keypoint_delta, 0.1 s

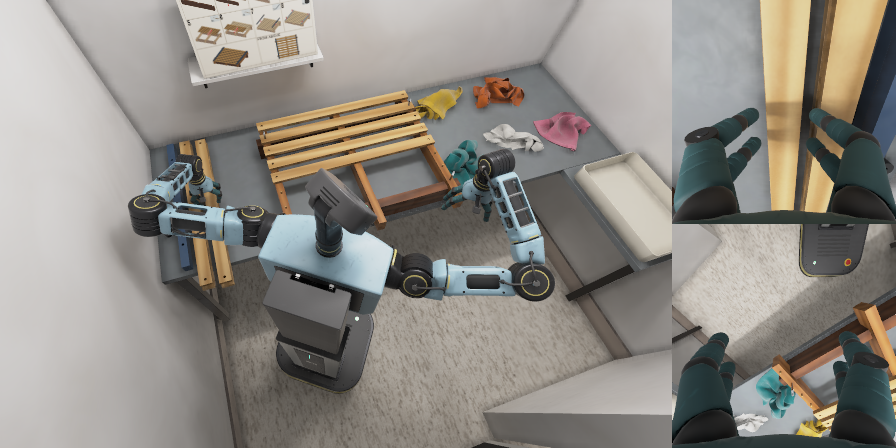R 424 930 559, 0 100 0, -95 0 30, 112, tips 19 -66 131, 19 66 131, -19 66 131, -19 -66 131. L -486 1186 744, 0 100 0, -95 0 -31, 52, tips 18 34 131, 19 -34 131, -19 -34 131, -19 34 131. Base. Camera 1245, 2 88 47, 100 -2 0

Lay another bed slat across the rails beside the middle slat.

R500500500i500500500 L501515501496499498504499501t500500500i500500500m500500500r500500500
